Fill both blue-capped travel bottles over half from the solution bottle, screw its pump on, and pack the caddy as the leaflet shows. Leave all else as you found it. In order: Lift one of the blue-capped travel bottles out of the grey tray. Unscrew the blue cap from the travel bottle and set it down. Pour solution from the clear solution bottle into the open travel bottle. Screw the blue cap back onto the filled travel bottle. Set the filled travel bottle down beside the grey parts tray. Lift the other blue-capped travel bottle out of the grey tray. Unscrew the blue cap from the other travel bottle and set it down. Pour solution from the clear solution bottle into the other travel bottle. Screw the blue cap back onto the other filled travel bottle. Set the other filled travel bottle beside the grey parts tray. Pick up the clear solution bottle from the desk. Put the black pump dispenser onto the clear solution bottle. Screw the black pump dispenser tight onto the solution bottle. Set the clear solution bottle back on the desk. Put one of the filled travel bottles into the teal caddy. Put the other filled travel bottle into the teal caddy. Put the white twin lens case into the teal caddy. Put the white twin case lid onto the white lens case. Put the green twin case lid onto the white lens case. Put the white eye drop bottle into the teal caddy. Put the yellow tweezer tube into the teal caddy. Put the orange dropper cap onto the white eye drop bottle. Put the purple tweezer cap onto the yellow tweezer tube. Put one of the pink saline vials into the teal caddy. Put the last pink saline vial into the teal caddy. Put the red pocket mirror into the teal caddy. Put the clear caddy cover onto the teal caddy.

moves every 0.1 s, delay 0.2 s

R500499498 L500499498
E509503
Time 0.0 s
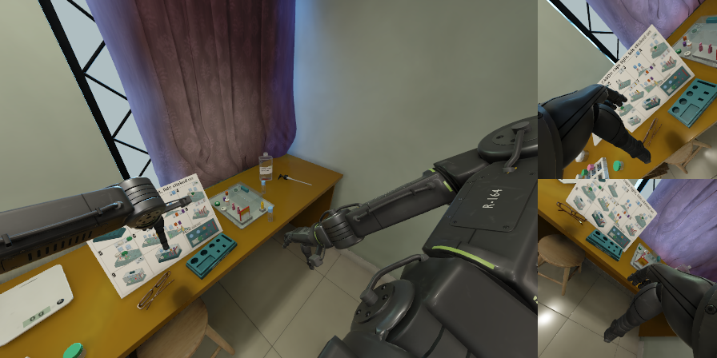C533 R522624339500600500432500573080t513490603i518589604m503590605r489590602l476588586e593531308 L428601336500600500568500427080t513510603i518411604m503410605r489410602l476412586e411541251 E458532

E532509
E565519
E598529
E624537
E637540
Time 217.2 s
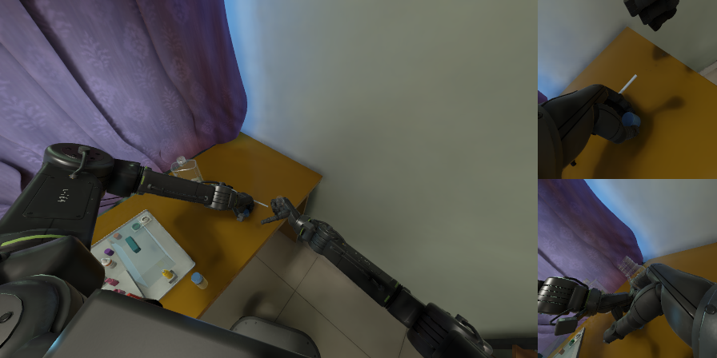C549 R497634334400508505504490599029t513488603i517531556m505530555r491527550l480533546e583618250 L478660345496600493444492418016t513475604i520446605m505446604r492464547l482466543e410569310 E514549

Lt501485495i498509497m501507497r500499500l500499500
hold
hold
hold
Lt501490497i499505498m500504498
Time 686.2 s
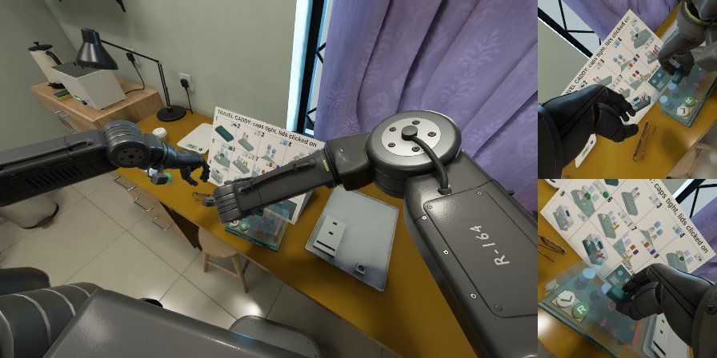C549 R490624326502600500536499593010t514528604i520551606m506551605r491536547l483532545e548546296 L452603336500600500432500427011t513473604i520449605m505449605r491466556l482468550e379555271 E514549

hold
R500499499
R500499499500499501500
R500499499500498502500e505506501
hold
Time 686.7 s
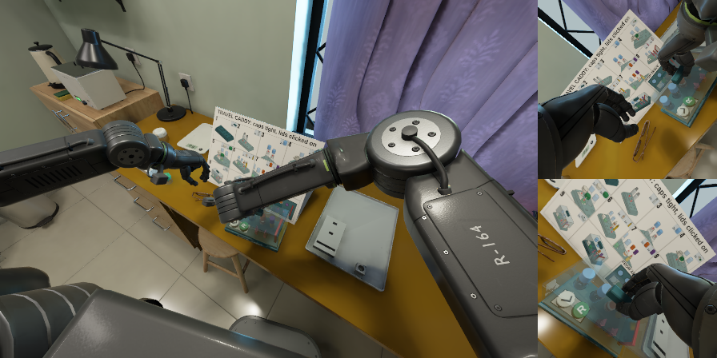C549 R490624326502600500536499593010t514528604i520551606m506551605r491536547l483532545e548546297 L452603336500600500432500427011t513473604i520449605m505449605r491466556l482468550e379555271 E514549

R501500499
R501502499
R501504499501500500500
R501505498
R501506498
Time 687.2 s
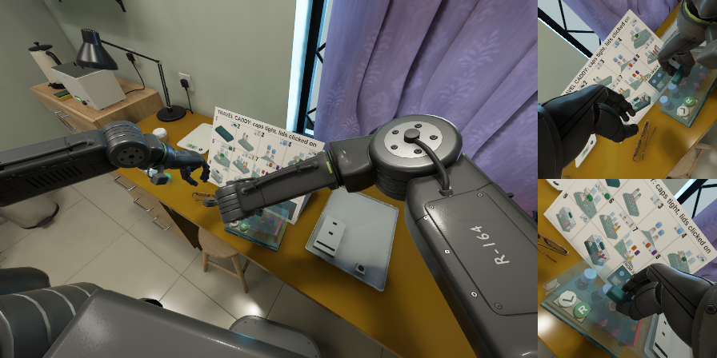C549 R490625326501600500535500594010t514528604i520551606m506551605r491536547l483532545e550547297 L452604336500600500432500427011t513473604i520449605m505449605r491466556l482468550e379555271 E514549

R501506498
R500504499
R500502499
hold
hold
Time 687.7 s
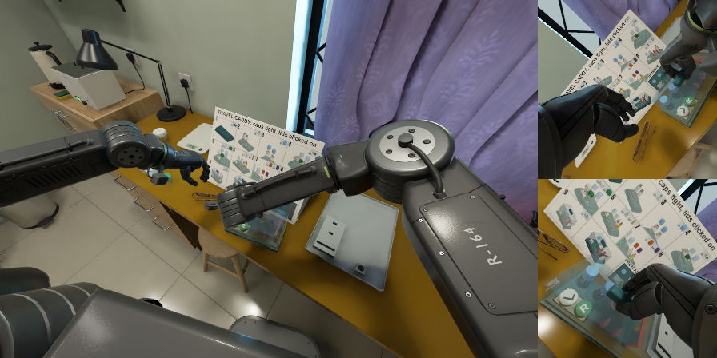C549 R490628326501600500535499594010t514528604i520551606m506551605r491536547l483532545e549549297 L452604336500600500432500427011t513473604i520449605m505449605r491466556l482468550e379555271 E514549

hold
R501501499e501505500
R501504499e501508500 Le500500501
R501506499e500510501
R500508499 Le500496501
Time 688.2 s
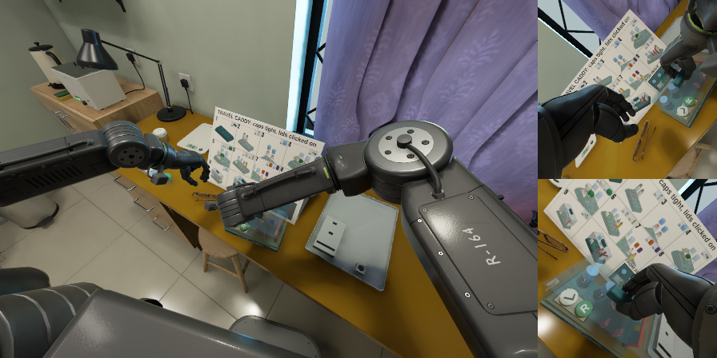C549 R490628326501600501535499594010t514528604i520551606m506550605r491536547l483532545e549549297 L452603336500600500432500427011t513473604i520449605m505449605r491466556l482468550e379555271 E514549

R501510499
hold
R500499500
Re497497500
hold
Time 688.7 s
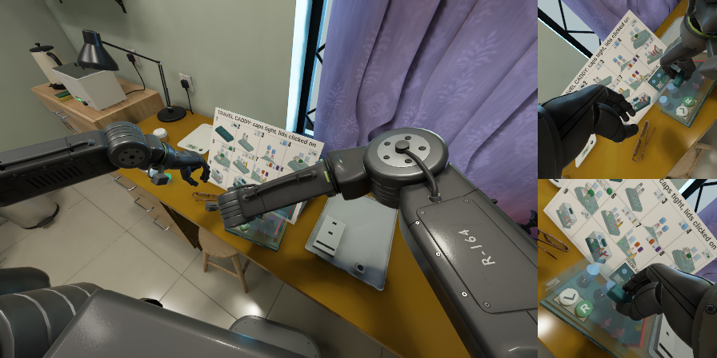C549 R490629326501600501535499594010t514527604i519551605m506550604r491536547l483532545e550552298 L452604337500600500432500427011t513473604i520449605m505449605r491466556l482468550e379555272 E514549

hold
hold
hold
hold
hold
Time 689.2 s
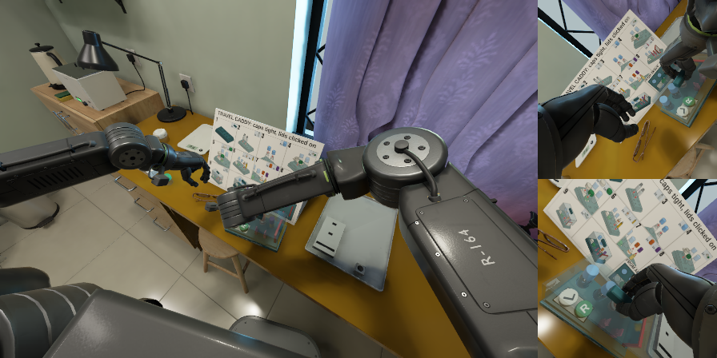C549 R490629326501600501535499594010t513527604i519550605m506550604r491536547l483532545e549552297 L452605337500600500432500427011t513473604i520449605m505449605r491466556l482468550e379555272 E514549

hold
hold
hold
hold
hold
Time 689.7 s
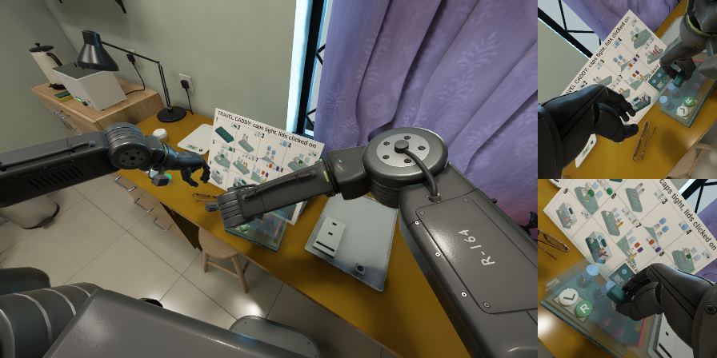C549 R490629326501600501535499594010t513527604i519550605m506550604r491536547l483532545e549552297 L452605336500600500432500427011t513473604i520449605m505449605r491466556l482468550e379555272 E514549

hold
hold
hold
hold
hold
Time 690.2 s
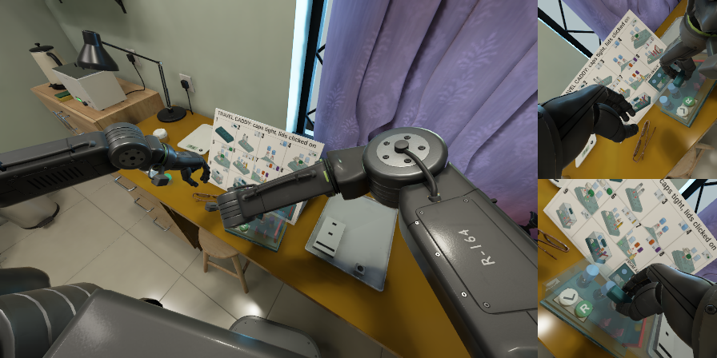C549 R490629326501600501535499594010t513527604i519550605m506550604r491536547l483532545e549552297 L452605336500600500432500427011t513473604i520449605m505449605r491466556l482468550e379555272 E514549

hold
hold
hold
hold
hold
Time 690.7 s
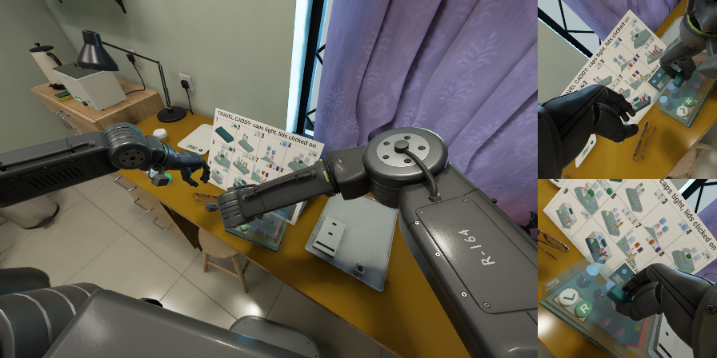C549 R490629326501600501535499594010t513527604i519550605m506550604r491536547l483532545e549552297 L452605336500600500432500427011t513473604i520449605m505449605r491466556l482468550e379555272 E514549

hold
hold
hold
hold
hold
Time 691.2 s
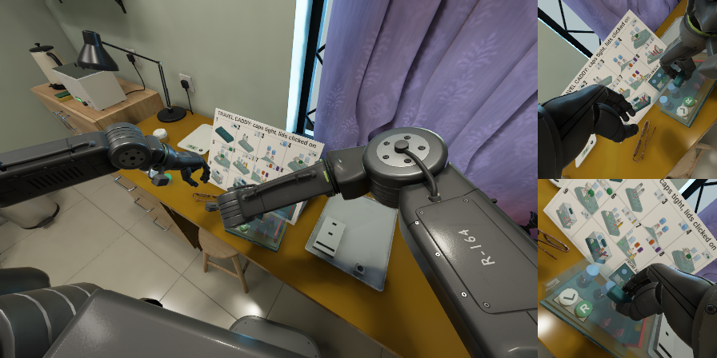C549 R490629326501600501535499594010t513527604i519550605m506550604r491536547l483532545e549552297 L452605336500600500432500427011t513473604i520449605m505449605r491466556l482468550e379555272 E514549

hold
hold
hold
hold
hold
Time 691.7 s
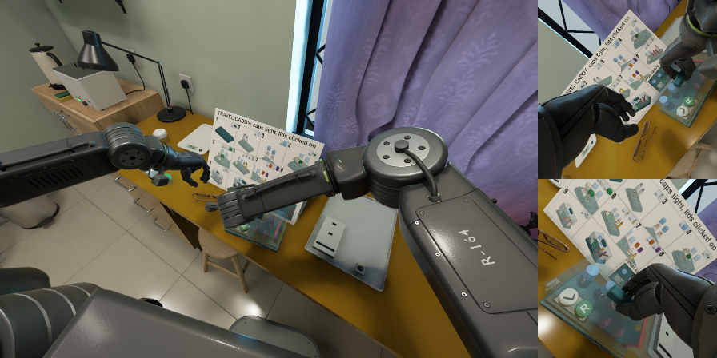C549 R490629326501600501535499594010t513527604i519550605m506550604r491536547l483532545e549552297 L452605336500600500432500427011t513473604i520449605m505449605r491466556l482468550e379555272 E514549

hold
hold
hold
R501500498t502517494i499492497m499491496l500500501
Rt500505499i500498499m500497499l500500501
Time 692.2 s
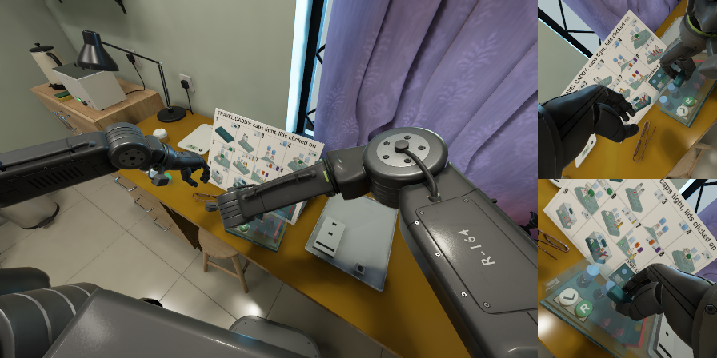C549 R490629326501600501535499594010t513527604i519550605m506550604r491536547l483532545e549552297 L452605336500600500432500427011t513473604i520449605m505449605r491466556l482468550e379555272 E514549

Rt500499500i500501500m500501500l501500500
Rt500499500i500501500m500501500l500500499
Rt500498500i500501500m500502500
Rt500498500i500502500m500502500
Rt500494500i499507500m500506500r500500501l500500501
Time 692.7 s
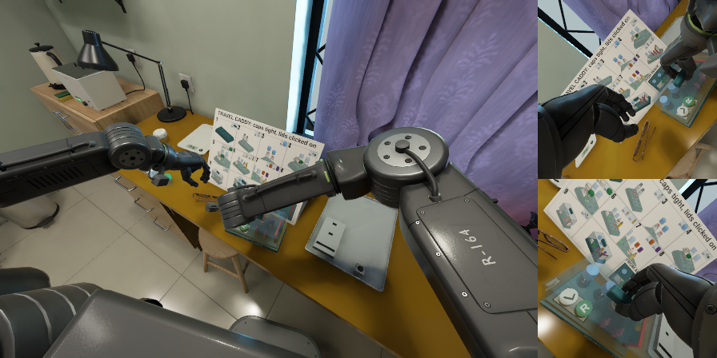C549 R490629326501600501535499594014t514525605i520552606m506552605r491536547l483532545e550552297 L452605336500600500432500427011t513473604i520449605m505449605r491466556l482468550e379555271 E514549

Rt499490500i500512500m500511500r500497503
Rt499486500i500515500m500515500r500498505l500501503
Rt499488500m500512500r500499503 L501499499
Rr500500502l501500502
Rt500497500m499503500r500501503
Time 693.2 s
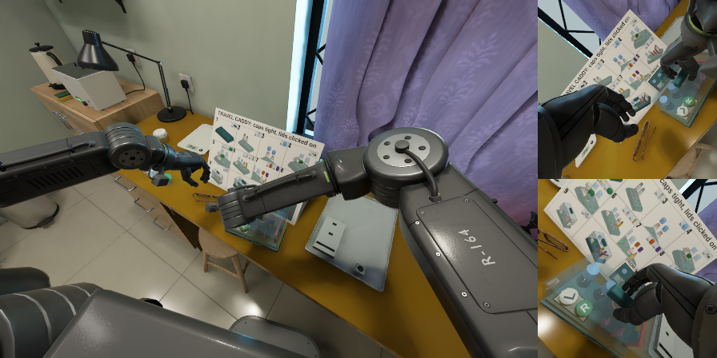C549 R490630326501600501535499594040t513513605i520567606m506566605r492534551l482532547e550552297 L452605336500600500432500427011t513473604i520449605m505449605r491466556l482468550e379555271 E514549

Rl501500502
Rr500501503
Rr500500502
hold
Rr500499501
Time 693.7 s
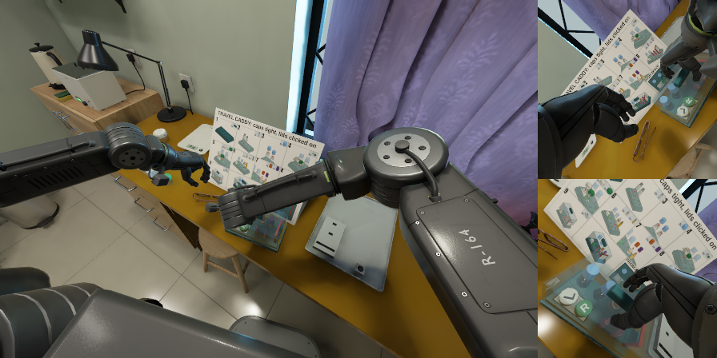C549 R490630326501600501535499594049t512508605i520570606m505571605r492535554l482532550e550552297 L452605336500600500432500427011t513473604i520449605m505449605r491466556l482468550e379555272 E514549

hold
hold
hold
R500497499
R500488499e498487499
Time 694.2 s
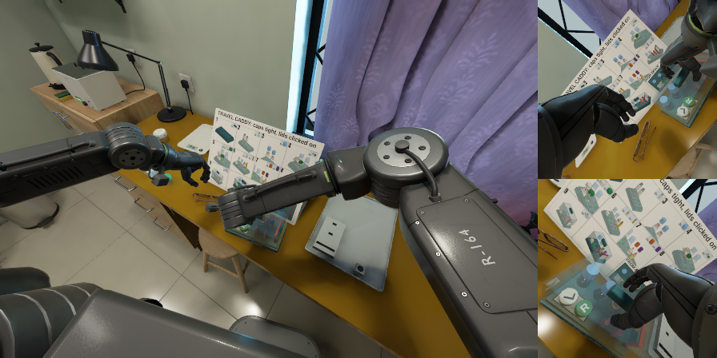C549 R490630326501600501535499594049t512508605i520570606m505571605r492534556l482532550e550552297 L452605336500600500432500427011t513473604i520449605m505449605r491466556l482468550e379555272 E514549

R500477498e499479499
R500465496e499467497
R499457492e500461495
R498456486e496457492
R497458482e495458490
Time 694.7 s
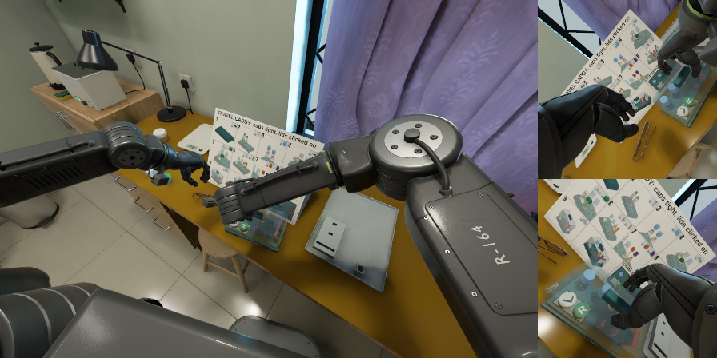C549 R490623325501600501535499594049t512508605i520570606m505571605r492534556l483532550e550546297 L452605336500600500432500427011t513473604i520449605m505449605r491466556l482468550e379555271 E514549

R497465482e494465490
R497473486e495473491
R498484491e497486495
Re498495498
hold
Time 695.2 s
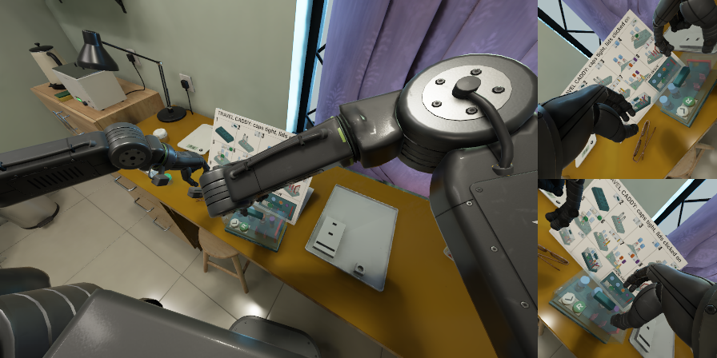C549 R488605319500600501535499594049t512508605i520570606m505571605r492534556l483532550e548528292 L452605336500600500432500427011t513473604i520449605m505449605r491466556l482468550e379555272 E514549

R501500499
hold
hold
hold
hold
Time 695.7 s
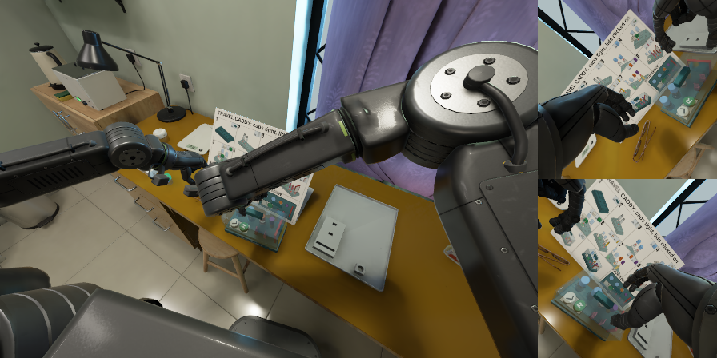C549 R488605319501600501535499594049t512508605i520570606m505571605r492534556l483532550e548527292 L452605336500600500432500427011t513473604i520449605m505449605r491466556l482468550e379555272 E514549

hold
hold
hold
hold
hold
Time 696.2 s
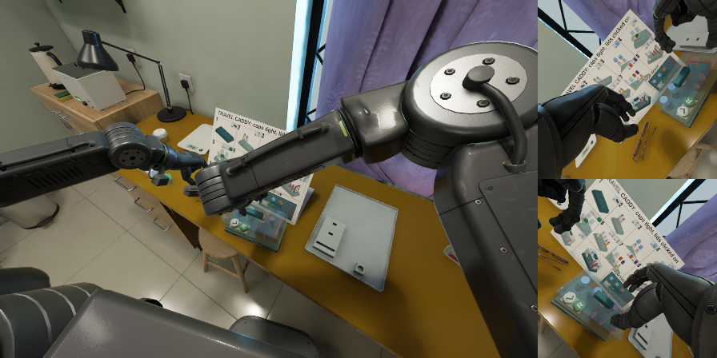C549 R488605319501600501535499594049t512508605i520570606m505571605r492534556l483532550e548527292 L452605336500600500432500427011t513473604i520449605m505449605r491466556l482468550e379555272 E514549

hold
hold
hold
hold
hold
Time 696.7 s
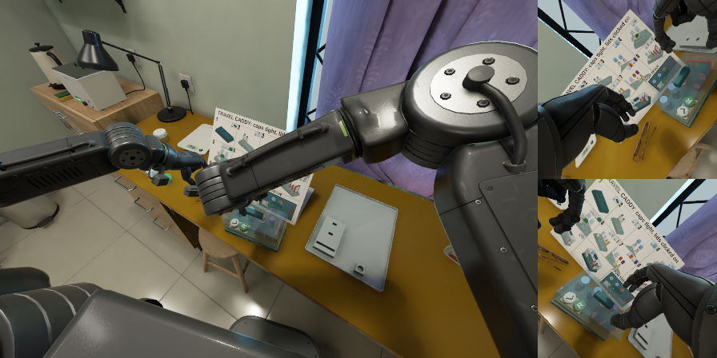C549 R488605319501600501535499594049t512508605i520570606m505571605r492534556l483532550e548527292 L452605336500600500432500427011t513473604i520449605m505449605r491466556l482468550e379555272 E514549

hold
hold
hold
hold
hold
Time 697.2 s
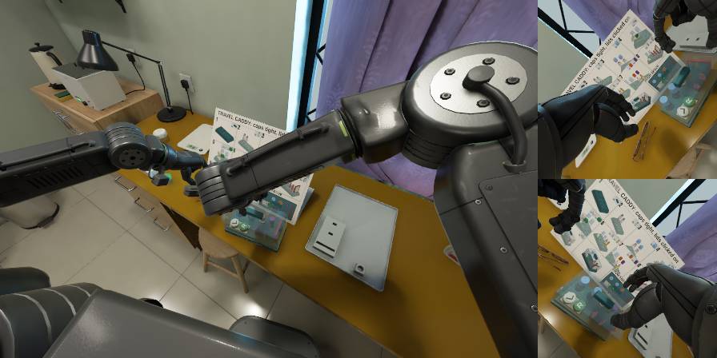C549 R488605319501600501535499594049t512508605i520570606m505571605r492534556l483532550e548527292 L452605336500600500432500427011t513473604i520449605m505449605r491466556l482468550e379555272 E514549

done
